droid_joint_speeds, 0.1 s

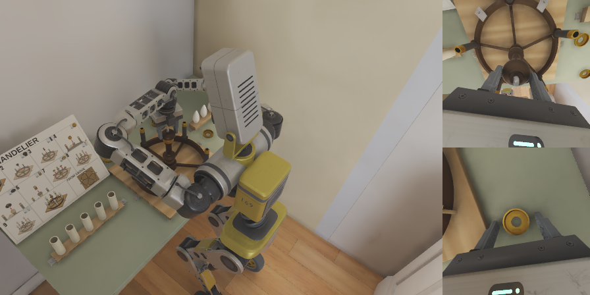R joints 86 20 -120 37 -35 60 -81, 621 -169 18, 9 47 -88, 98 -17 1, 76. L joints 116 16 -97 100 -65 86 62, 370 1 232, 0 0 -100, -34 -94 0, 57. Torso joints 331. Base. Camera -285 627 1147, 36 -57 -74, -79 -61 8

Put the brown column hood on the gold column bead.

[0.00, -0.01, 0.00, -0.02, 0.00, 0.01, 0.00, 0.31, 0.00, 0.00, 0.00, 0.00, 0.00, 0.00, 0.00, 0.57, -0.001, 0.000, 0.000, 0.00]
